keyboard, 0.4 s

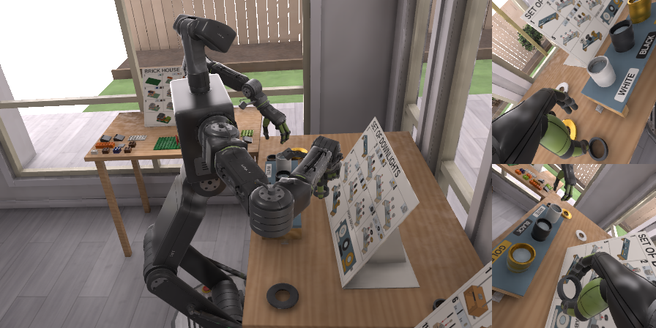R 170 745 1039, 0 100 -1, 22 1 97, 42, tips 15 17 124, 24 75 125, 6 75 125, -11 42 56, -22 42 51. L 54 806 1500, 0 100 1, -84 0 54, 58, tips 16 -10 125, 24 -83 125, 6 -84 125, -10 -41 65, -21 -39 59. Base. Camera 1752, -4 52 85, 100 8 0

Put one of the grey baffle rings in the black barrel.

R> a48 f9 w102 q18 x15 L> a9 f59 w33 q10 x1
